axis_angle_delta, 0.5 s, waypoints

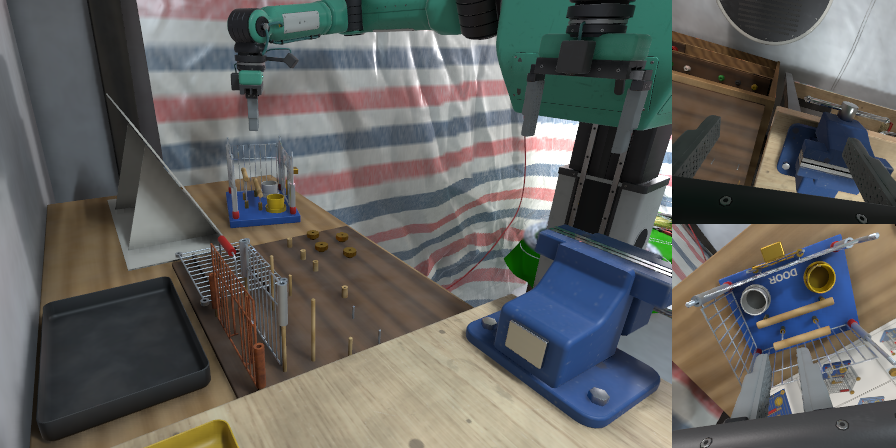R 460 -560 208, 0 -1 -100, 49 87 -1, 24. L 323 100 283, 0 0 -100, 0 100 0, 110. Base. Camera 911 373 387, -55 -74 -39, -81 59 2

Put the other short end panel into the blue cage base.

right position: 8.3 17.3 -0.6; rotation: 0.03 0.00 -1.00 23.2
left position: 0.0 0.0 0.0; rotation: -0.98 0.21 -0.04 0.1
base: 0.0 0.0 0.0
